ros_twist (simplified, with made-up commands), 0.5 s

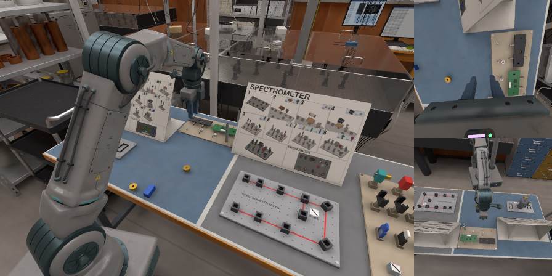R 610 -132 160, 1 4 -100, 97 -26 0, 30. Base. Camera -78 -333 595, 77 16 -62, 19 -98 -1

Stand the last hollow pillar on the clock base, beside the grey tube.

twist: {linear: {x: 0.038, y: -0.220, z: -0.026}, angular: {x: -0.06, y: 0.01, z: 0.00}}
gripper: {position: 0.030}
cmd_vel: {linear: {x: 0.000, y: 0.000}, angular: {z: 0.000}}
